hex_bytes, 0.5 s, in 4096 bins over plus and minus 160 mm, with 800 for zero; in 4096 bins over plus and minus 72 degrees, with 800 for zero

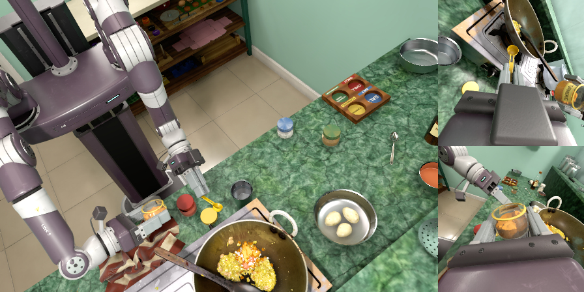R -286 764 373, 73 26 63, 67 -43 -61, 63. L -187 834 460, 41 43 -80, -52 -61 -60, 10. Base. Camera 1050, -13 80 59, 99 16 0

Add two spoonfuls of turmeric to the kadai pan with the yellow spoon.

8047FD8008008008006AE3C43245FA85E7DAA93FFF800800800
